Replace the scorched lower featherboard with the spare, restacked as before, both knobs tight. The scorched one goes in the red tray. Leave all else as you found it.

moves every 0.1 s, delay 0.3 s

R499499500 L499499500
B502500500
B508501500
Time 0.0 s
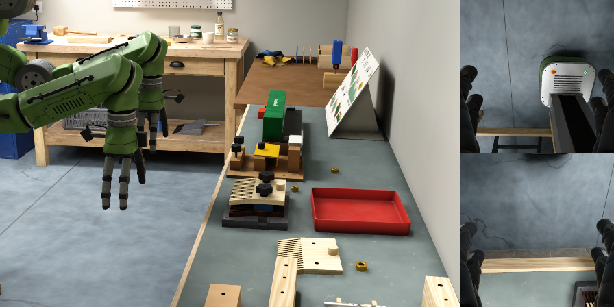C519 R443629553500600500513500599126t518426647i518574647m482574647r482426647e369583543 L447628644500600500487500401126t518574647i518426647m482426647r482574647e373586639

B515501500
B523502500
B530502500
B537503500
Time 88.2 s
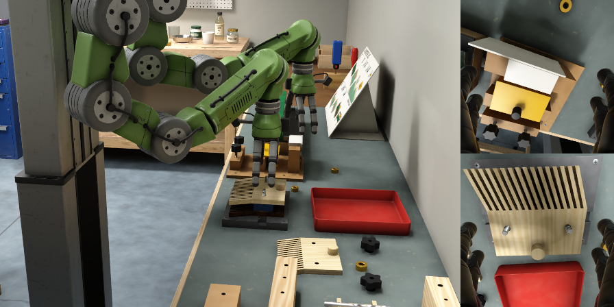C519 R522632594500600500512500599126t518426647i518574646m482574646r482426646e464597551 L552623674500600500520500402126t518574647i518426647m482426647r482574647e483582645

Rt500492495i500509496m500509496r500491496
Rt500482488i500519489m500519489r500481489
Rt500476483i500523484m500524484r500476484
Rt500481485i500520486m500520486r500480486
Rt500490491r500488491
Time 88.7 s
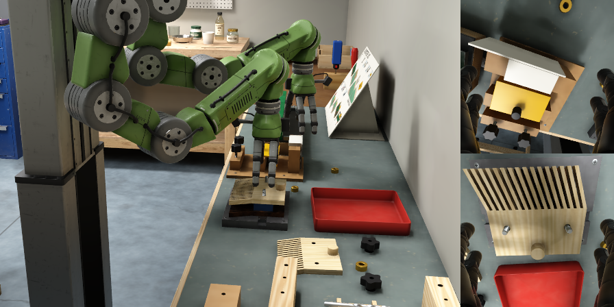C519 R522632594500600500512500599126t518421644i518579645m482579645r482421644e464597551 L552623674500600500520500402126t518574647i518426647m482426647r482574647e483582645

hold
Ri500502498m500502498
hold
R499501499t500506505i500494504m500494504r500506504
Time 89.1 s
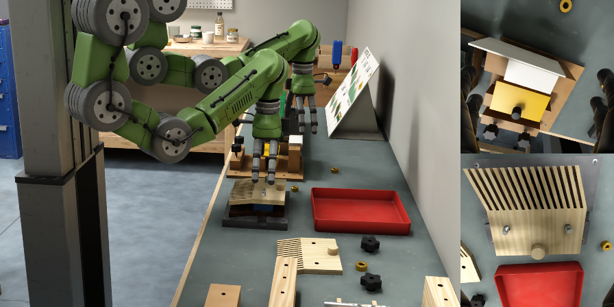C519 R522632594500600500512500599126t518399627i518602629m482601630r482399629e464597551 L552623674500600500520500402126t518574647i518426647m482426647r482574647e483582645

R499504499t500511510i500488508m500488508r500512508
R499507499t500512509i500487508m500487508r500513508e500502499
R499508499t500512509i500489507m500489507r500511507e500502499
R499508499t500506504i500491506m500491506r500509506e500502499
R499508499500500500500t500503503m500494504e499502499
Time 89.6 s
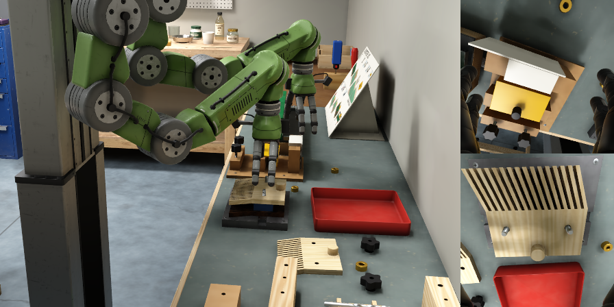C519 R522633594500600500512500599126t518407634i518594634m482594634r482406634e464598551 L552623674500600500520500402126t518574647i518426647m482426647r482574647e483582645

R499510499t500499500i500498501m500498501r500502501e498502499
R499513499t500507504i500489505m500489505r500511505e497504498
R499515499t500502502i500499501m500499501r500501501e497506498
R499514499t500505502i500493503m500494503r500507503
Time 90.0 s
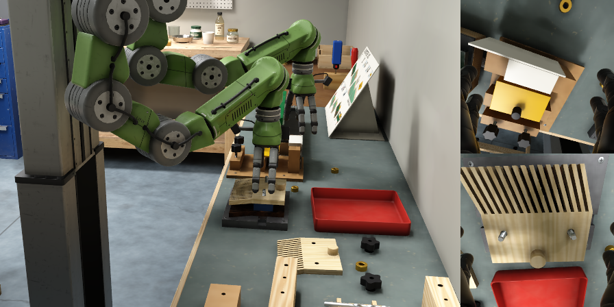C519 R522637594500600500512500599126t518414640i518584641m482584641r482416641e464599551 L552623674500600500520500402126t518574647i518426647m482426647r482574647e483582645

R499509499t500499499i500504498m500504498r500496498
R499503499
Ri500504498
hold
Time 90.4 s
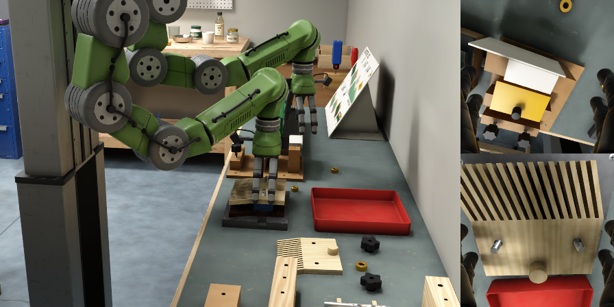C519 R522643594499600500512500599126t518419642i518579643m482580643r482421643e463601550 L552623674500600500520500402126t518574647i518426647m482426647r482574647e483582645

hold
Rt500507504i500495503m500496503r500505503
Rt500513505i500490505m500490505r500510505
Ri500489505m500489505r500511505
Rt500504501i500490503m500489503r500510503
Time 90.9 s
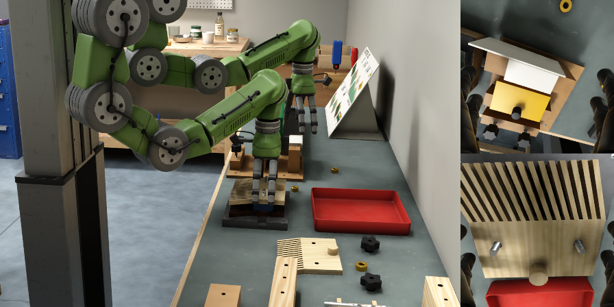C519 R522643594500600500512500599126t518417641i518583641m482583641r482417641e463601550 L552623674500600500520500402126t518574647i518426647m482426647r482574647e483582645

Rt500499500i500494503m500494503r500504502
Rt500512504i500476507m500475507r500523506
Rt500526506i500458507m500457507r500543507
Rt500531506i500452506m500452506r500550506
Rr500550506
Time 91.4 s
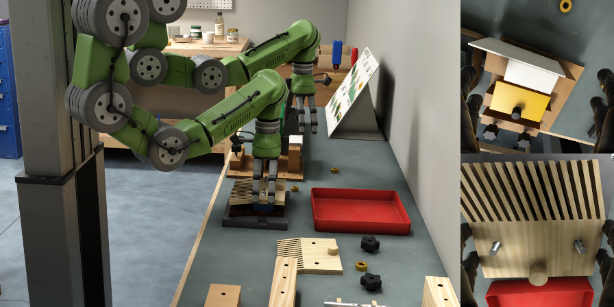C519 R522643594500600500512500599126t518423644i518577644m482577644r482423644e463601550 L552623674500600500520500402126t518574647i518426647m482426647r482574647e483582645

hold
R499496499
R499488499
R499482499
R499479500
R498479496e500484500 Le501501500
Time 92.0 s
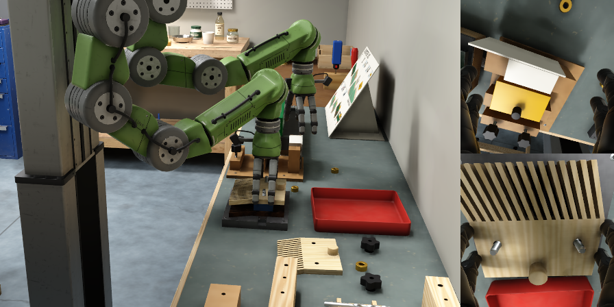C519 R522643594500600500512500599126t518425645i518575645m482575645r482425645e463601550 L552623674500600500520500402126t518574647i518426647m482426647r482574647e483582645

R496479490
R493483478
R489489463
R486493453
